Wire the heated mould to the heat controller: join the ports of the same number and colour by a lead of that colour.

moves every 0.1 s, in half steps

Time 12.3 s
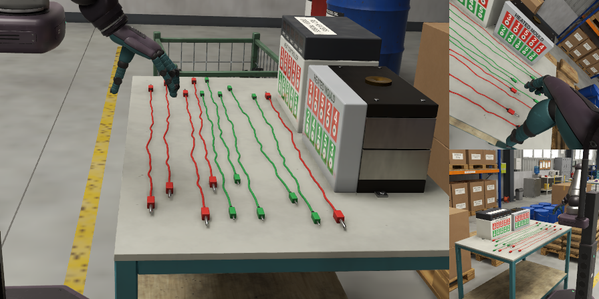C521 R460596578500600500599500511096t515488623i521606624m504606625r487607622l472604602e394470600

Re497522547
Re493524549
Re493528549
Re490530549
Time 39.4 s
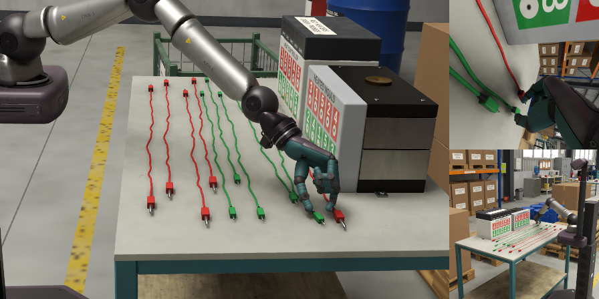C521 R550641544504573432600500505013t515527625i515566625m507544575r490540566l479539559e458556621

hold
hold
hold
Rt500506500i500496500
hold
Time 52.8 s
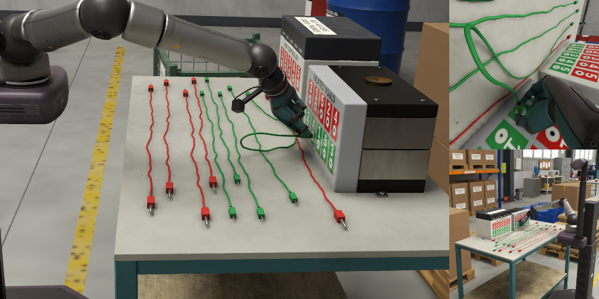C521 R551633628573567487485534593013t515527624i515567625m507544571r490540562l478539557e440560586

R478484505i500499500m500500502r500500502
R460466508502500501500i500499500m500500502r500500502
R437444510505504504500m500500502r500500502
R424428512509510508500r500500502l500500501
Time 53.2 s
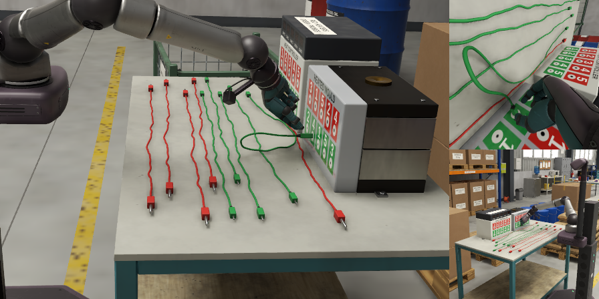C521 R545627629572568487485533593012t515528624i515566625m507544573r490541564l479539559e436555585

R418414514514518512500m500500502r500500502
R418410520518524515500
R428422536522528521500
R444440555525532523500
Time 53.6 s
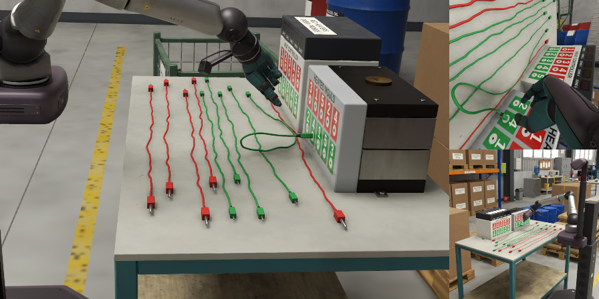C521 R531614633564576486496522597012t515528624i515566625m507544574r490540566l479539560e425540585

R463462576526532525500
R477478590526534525500
R486490598528534523500
R490498602526534522500
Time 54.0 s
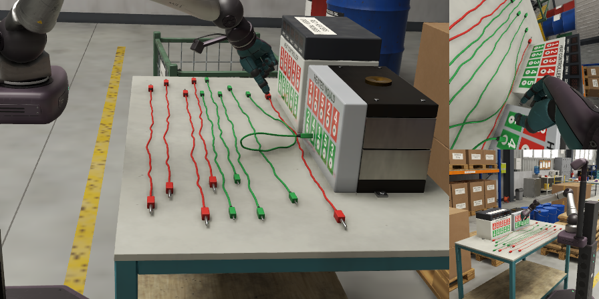C521 R527610648550586487513508599012t515528624i515566625m507544575r490540566l479539560e425532592

R494502604526534522500
R495504605525532523500
R495504605528532523500
R495504605528534523500
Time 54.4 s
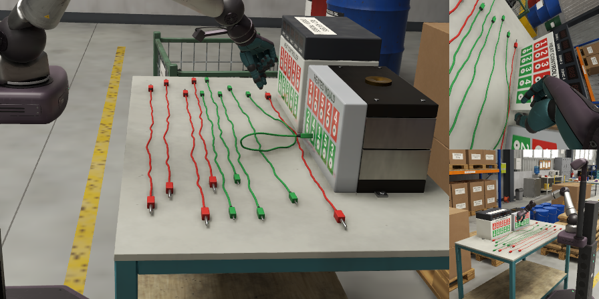C521 R526612665535593492531496595012t515528624i515566625m507544575r490540566l479539560e430528602

R495504605526534522500
R495504605526534522500
R496504604526534522500
R495504603526534522500
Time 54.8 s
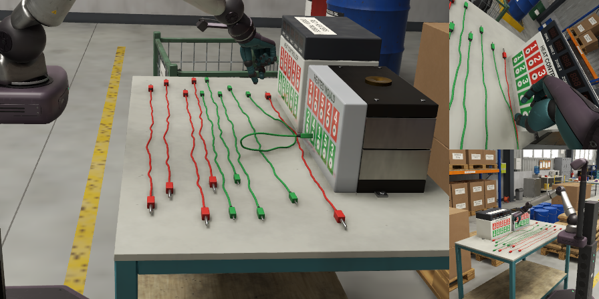C521 R525613683522598501550488586012t515528624i515566625m507544575r490540566l479539560e435526614

R495504603526532525500
R495506603528532523500
R495506603528534523500
R495506603526534522500
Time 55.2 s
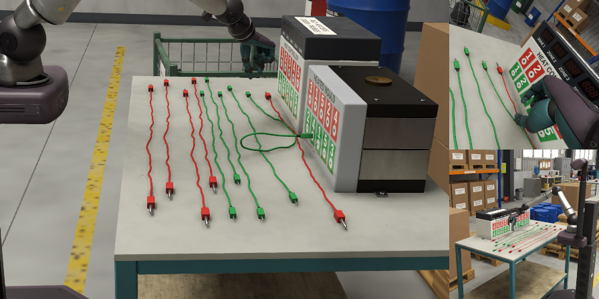C521 R523614701509599513567485572012t515528624i515566625m507544575r490540566l479539560e439525625

R493506601526534522500
R493506601525532523500
R493506601526534522500
R493508601526534522500
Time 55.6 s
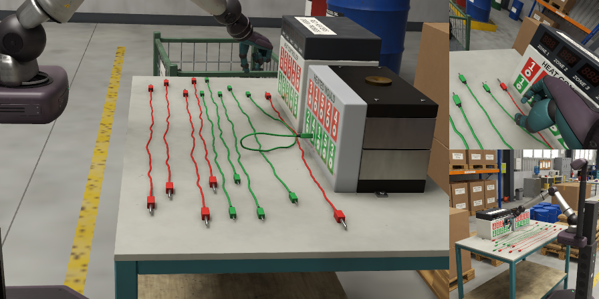C521 R522616719499596526582485555012t515528624i515566625m507544575r490540566l479539560e441525639

R495512600526534522500
R496514596526534522500
R496524588526534522500
R498536580526532522500
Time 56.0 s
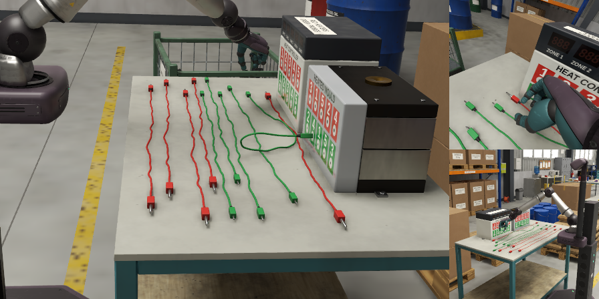C521 R521618733494592539592489539012t515528624i515566625m507544575r490540566l479539560e443527652

R505558559526532522500
R510578537523530522500
R513582519520526517500
R510572506515520513500
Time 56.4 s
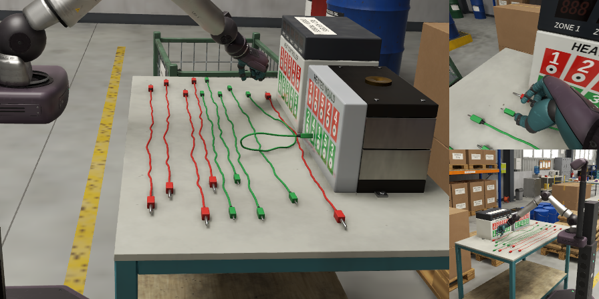C521 R523631743491584554598498520012t515528624i515566625m507544575r490540566l479539560e448535659

R507546501
R503522497505506504500
hold
hold
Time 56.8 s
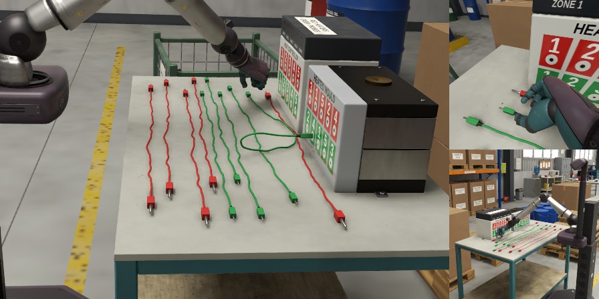C521 R524635743491582556599500516012t515528624i515566625m507544575r490540566l479539560e451539659

hold
hold
hold
R498498496
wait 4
R497508513500502500500
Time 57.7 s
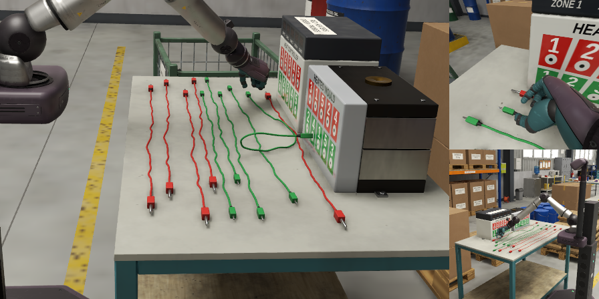C521 R524635742491582556599500516012t515528624i515566625m507544575r490540566l479539560e452539658

R494520529
R492530538501504498500
R492534535501504498500
R494536523
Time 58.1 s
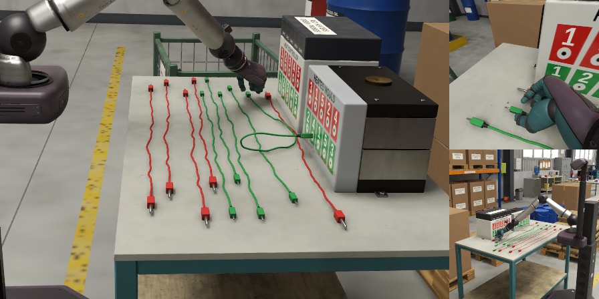C521 R523640748492582557599500514012t515528624i515566625m507544575r490540566l479539560e452542664

R496532515
R498522506
hold
hold
hold
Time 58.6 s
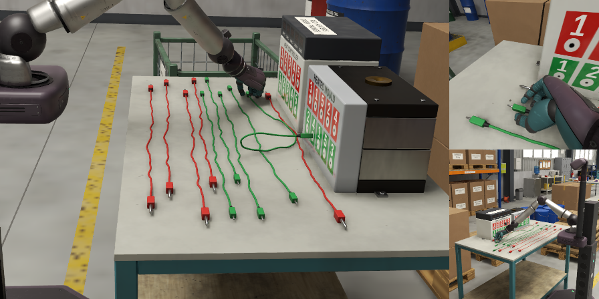C521 R523644750492582557599500514012t515528624i515566625m507544575r490540566l479539560e453545666

hold
Rt500505500i500495500
hold
R498500499i500495500
R498500499t499505500i500495500
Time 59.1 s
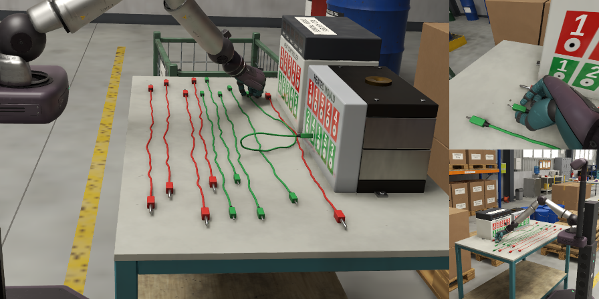C521 R523644750492582557599500514006t516532624i515561626m507544575r490540566l479539560e453545666

Ri501495500
Rt499505500i501494500
Rt499502500i501497500
Rt499508497i501492497m500500499r500500499l500501499
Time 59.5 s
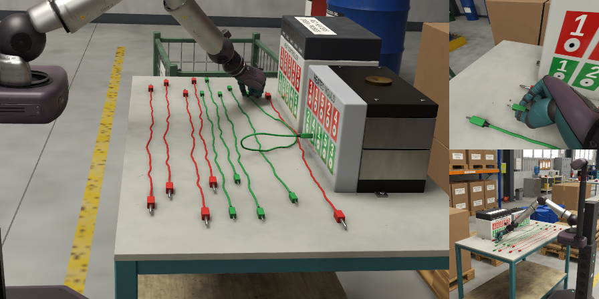C521 R523644750492582557599500514002t516534625i516558626m507544575r490540566l479539560e453545666

Rt500516494i502485494m500500497r500500497l500500498
Rt501521491i503481491l501500497
Rt501520492m500500497r500500497l501501497
Rt501520493i504481492m500500497r500500497l501501497
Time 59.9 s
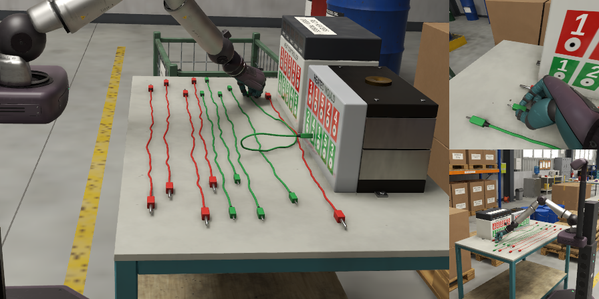C521 R523644750492582557599500514000t517536624i516557625m507544571r490540563l479539556e453545666

Rt500514496i502487495m500500497r500500497
Rt499508498i500491498m500500497r500500497l500500498
Rt500509497i497490496m500500497r500500497l500500498
Rt501511496i501487495m500500497l500500498
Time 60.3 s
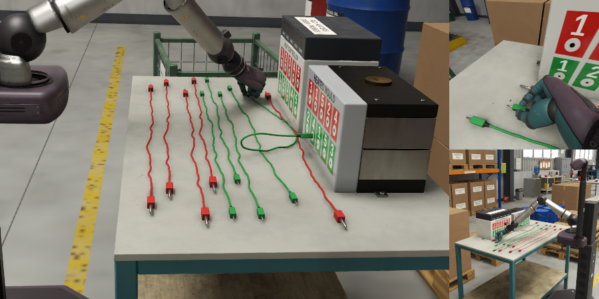C521 R523644750492582557599500514000t516535624i516557626m507544567r490540559l479540554e453545666

Rt501514495i502485494m500500497r500501497l500501498
R497486495502502501500t501517494i503483493m500500497l500501498
R496462489502508501500t501511497i502489497m500500497
R492446475502518501500t501509497i502491497r499501499l500501499
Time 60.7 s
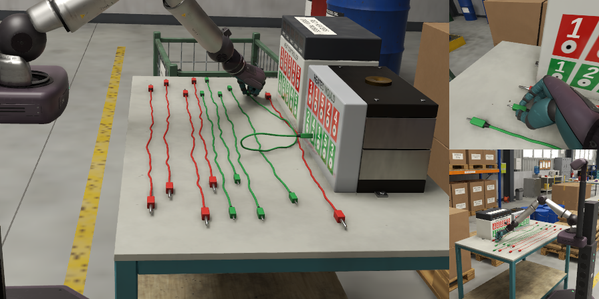C521 R523641749493582557599500511000t516535624i516557626m507544564r490541557l479541551e452544666

R488442458502530504500m500501498
R484452445504540508500r499501499
R483458436505544512500i501491497r500502499
R484464435506546515500t501511497i501489496
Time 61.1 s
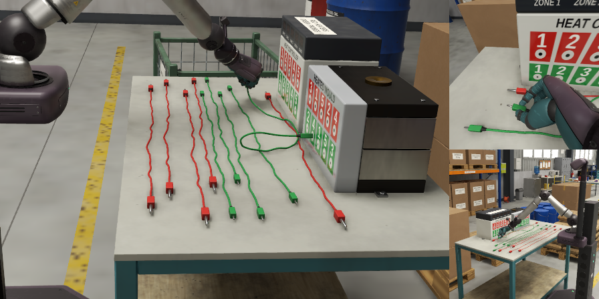C521 R520633741502580560599505490001t516535624i516557626m507545563r490543556l478542551e442532671

R486466436507546519500t501513496i501487495r500501500
R486468439508544522500t501515495i502485494
R488468440506544524500t502517494i503483493
R489470439505544525500t502519493i503482492
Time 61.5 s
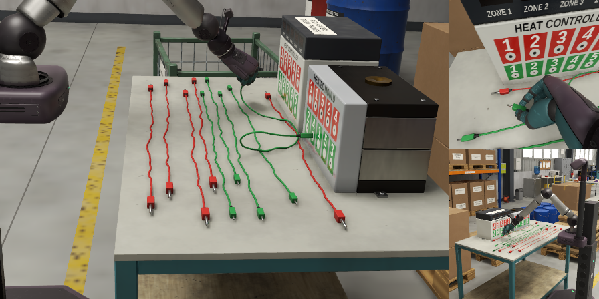C521 R519629731507578562592518466001t516535624i516557625m507545562r490543556l478542551e429525681

R489472439505544525500t502520492i503481492
R492476438505544522500
R494480435502544520500t502520493
R494484432499546517500t501514496i502487495
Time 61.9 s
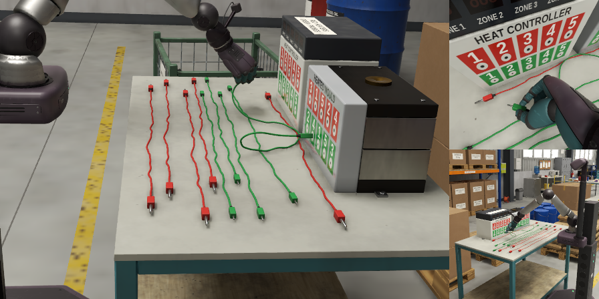C521 R518625721513578561577531445000t516536624i516557625m507545562r490543556l478542551e418525692

R497488429497548513500t501512496i502489496
R499492429494550508500t501510497i501491497
R502496429492550504500t502512496i502488496
R504502430490548497500t501510497i501490497
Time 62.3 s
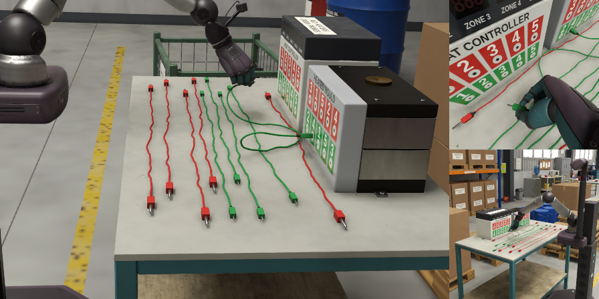C521 R519624709525581553557532424001t517536624i516558626m507545562r490543556l478542551e411530703

R505506431488548493500t501512496i502488495
R507510433488548490500t501510497i502489496
R511512437486548488500t501509498i502491497
R520514441486546488500
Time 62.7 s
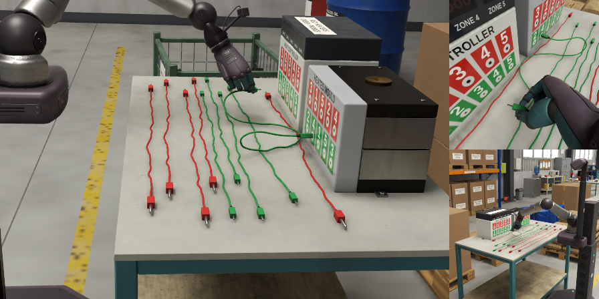C521 R521626698542582538536523410001t517535625i516558625m507545562r490543556l478542551e407541713

R532518449488546490500t501509497i501491497
R545522462492540491500
R556526479495534493500
R563524493497526497500
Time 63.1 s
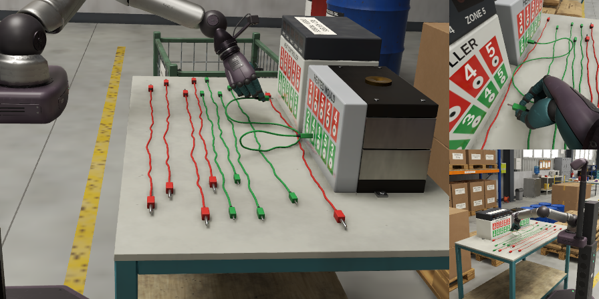C521 R530630692553582523516517403001t517535624i516558625m507545562r490543556l478542551e410558720

R561522502498520499500
R549516504500514500500
R527510502t500511497i502488496
Rt500509498i502490497
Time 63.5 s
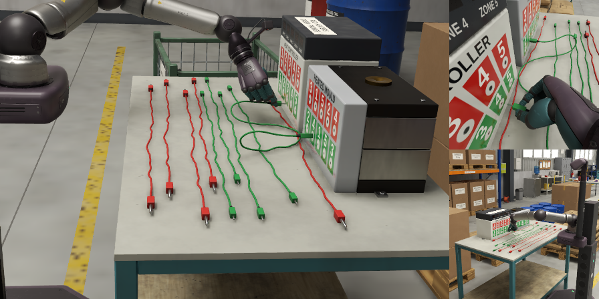C521 R537633692554582518508517402001t517535624i516557625m507545562r490543556l478542551e418567719

R501500498
Rt500509497
hold
hold
